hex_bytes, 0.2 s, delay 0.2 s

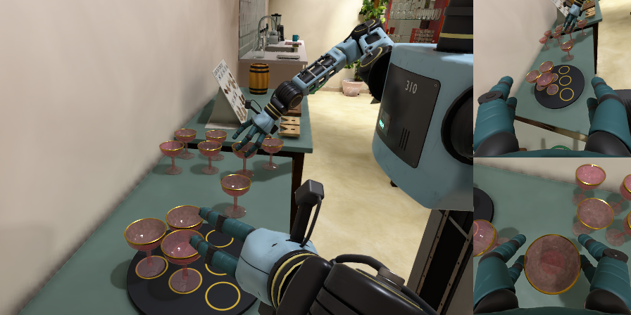R 22 398 957, -67 74 -9, -13 0 99, 77, tips 19 -47 132, 19 46 131, -19 48 131, -19 -48 131. L 22 270 323, -26 40 88, 92 38 10, 112, tips 19 66 131, 19 -66 131, -19 -66 131, -19 66 131. Base. Camera 544, 1 42 91, 100 -2 0

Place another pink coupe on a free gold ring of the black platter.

90D6F48AF8327FB7CD4EF80080080080080080080080080080080D809800800800800800800000800800800800800800800800800800800800800800800
